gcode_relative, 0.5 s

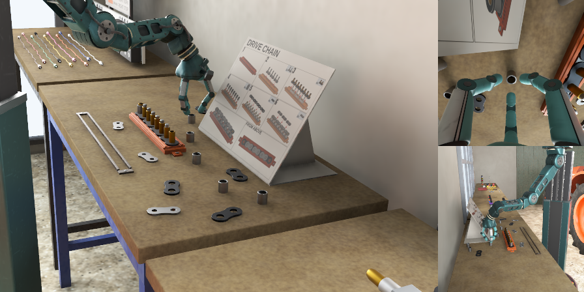R 534 -303 48, 0 1 -100, -25 97 1, 37, tips 0 -27 152, 23 13 153, -23 13 152. Base. Camera -1065 -699 551, 92 18 -35, 20 -98 4

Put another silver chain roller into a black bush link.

G91 G1 X-0.5 Y-0.2 Z-10.1 A0.0 B0.0 C0.0 S27.5
M100 (thumb) 0.0 4.3 0.1
M100 (index) -5.4 -2.6 0.1
M100 (middle) 3.9 -2.2 0.0
